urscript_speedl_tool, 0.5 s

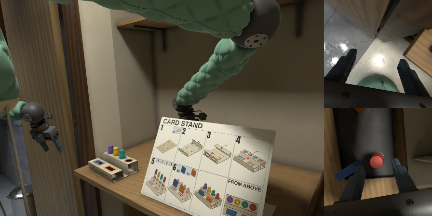R 129 355 932, 24 96 -17, -56 0 -83, 46. L -536 356 1035, 11 93 36, 96 0 -29, 71. Base. Camera 464, -1 18 98, 100 6 0

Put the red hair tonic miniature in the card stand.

speedl(in_tool([0.001, -0.002, 0.063, 0.00, 0.00, 0.00]), a=5) # right
rq_move(204) # right
speedl(in_tool([0.000, 0.000, 0.001, 0.00, 0.00, 0.00]), a=5) # left
rq_move(90) # left
set_base([0.000, 0.000, 0.000])
